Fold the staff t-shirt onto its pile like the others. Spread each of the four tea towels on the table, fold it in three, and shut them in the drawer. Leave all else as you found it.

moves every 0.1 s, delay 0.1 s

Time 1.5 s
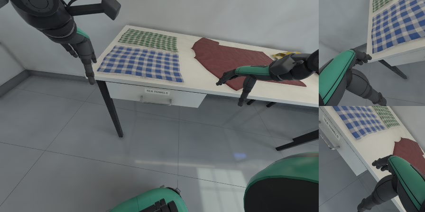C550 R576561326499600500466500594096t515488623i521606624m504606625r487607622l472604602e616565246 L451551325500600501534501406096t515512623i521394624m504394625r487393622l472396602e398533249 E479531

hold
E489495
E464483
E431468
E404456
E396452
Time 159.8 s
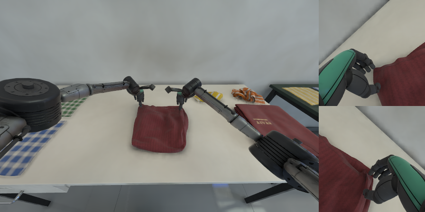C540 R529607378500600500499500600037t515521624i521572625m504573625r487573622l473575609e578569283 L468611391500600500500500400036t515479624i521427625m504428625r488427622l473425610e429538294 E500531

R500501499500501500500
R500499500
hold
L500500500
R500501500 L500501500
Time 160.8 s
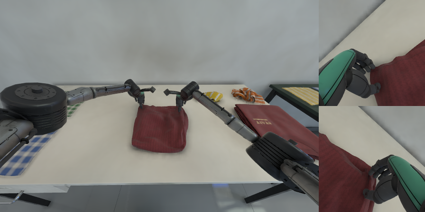C540 R528611378500600500501500600037t515521624i521572625m504573625r487573622l473575609e577571283 L468614391500600500500500400036t515479624i521427625m504428625r488427622l473425610e429539294 E500531

R500513499 L500510500
R500513500 L500509500
R500509500 L500507500
R500506500 L499504500
hold
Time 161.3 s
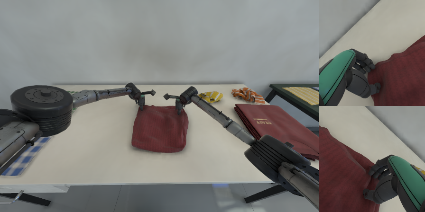C540 R528617378500600500501500600037t515521624i521572625m504573625r487573622l473575609e576573282 L468619391500600500500500400036t515479624i521427625m504428625r488427622l473425610e432541295 E500531

L500501499
Lt500499500
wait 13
Lt500500501
hold
hold
hold
hold
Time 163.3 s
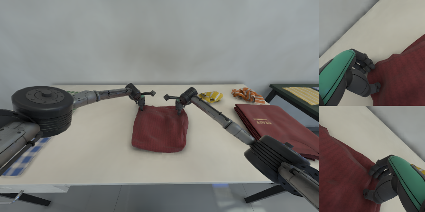C540 R528618378500600500501500600037t515521624i521572625m504573625r487573622l473575609e576573282 L468619391500600500500500400036t515478625i521427625m504428625r488427622l473425610e432541295 E500531

Lt500501499
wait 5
Li500499500r500501500
Lt501495500i500501500m500501500r500505500l500505500
Lt501491499i500504500m500502500
Lt501490498i500505499m500503499
Lt500494499i500504500r500503500l500503500
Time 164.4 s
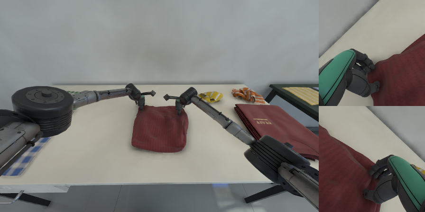C540 R528618378500600500501500600037t515521624i521572625m504573625r487573622l473575609e576573282 L468619391500600500500500400027t516472623i521430625m504429625r488432622l473430610e432541295 E500531

Lt500498500m500502500r500503500l500503500
Lt499502501i500500501
Rt500502500i500499500m500498500r500497499l500499500 Lt500501500i500501500m500502500r500502500l500502500
Rt500506500i500495500m500495500r500494499l500496500 Lt501490497i500506498m500505499r500502500l500502500
Lt502477492i500513496m500508498r500502500
Rt500505500i500495500m500495500r500496500l500496500 Lt503471488i499516495m500509497
